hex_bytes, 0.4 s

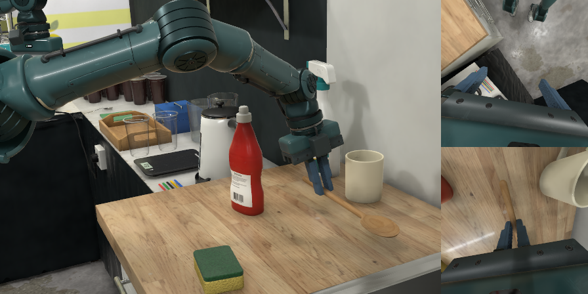R 180 411 988, 25 97 -2, 91 -22 35, 11. L -416 237 1213, 0 100 0, -93 0 36, 110. Camera 480, -2 31 95, 100 5 0

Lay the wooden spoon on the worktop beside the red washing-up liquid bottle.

7D47F136F7E07D88CCFFF800800800800800800000
